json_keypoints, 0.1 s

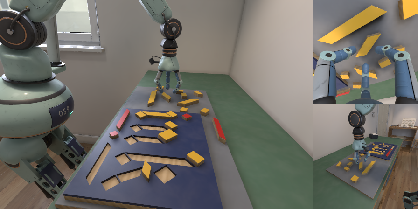R 480 155 65, 1 2 -100, 82 57 2, 49, tips 0 -32 146, 28 16 146, -28 16 146. Base. Camera 514 -565 324, -10 90 -43, 99 12 2
{"arm": {"points": [479.6, 152.4, 184.8, 452.1, 135.3, 64.3, 508.6, 174.1, 65.4], "thumb": [0.0, -32.2, 146.4], "index": [27.8, 15.9, 146.4], "middle": [-28.3, 16.1, 146.2]}, "base": [0.0, 0.0, 0.000]}

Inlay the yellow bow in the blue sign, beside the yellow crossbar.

{"arm": {"points": [460.0, 203.9, 185.5, 431.3, 187.4, 65.2, 489.3, 223.5, 65.8], "thumb": [0.0, -31.7, 146.2], "index": [28.2, 16.2, 146.1], "middle": [-28.5, 16.4, 146.2]}}
